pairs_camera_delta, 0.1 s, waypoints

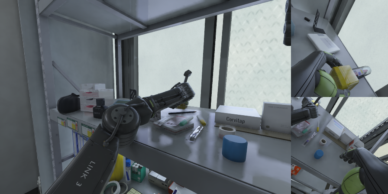R 160 -73 119, 0 99 14, 62 -11 78, 96, tips 15 -12 123, 21 106 124, 4 106 125, -13 107 122, -28 104 102. L 194 32 719, 59 37 72, 75 8 -66, 50, tips 15 -12 124, 24 -77 126, 6 -76 125, -10 -42 57, -21 -40 52. Camera 1495, 0 -99 -14

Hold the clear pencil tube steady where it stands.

R: position x=+1 y=+0 z=+0 rotation rx=+0.1 ry=+0.0 rz=+0.0 | L: position x=+0 y=-7 z=-1 rotation rx=+1.9 ry=+0.1 rz=-1.6 grip=-14 thumb thumb_x=+1 thumb_y=-18 thumb_z=-2 index index_x=-1 index_y=+10 index_z=-1 middle middle_x=+0 middle_y=+9 middle_z=-2 ring ring_x=+1 ring_y=+0 ring_z=+0 little little_x=+0 little_y=+0 little_z=+0
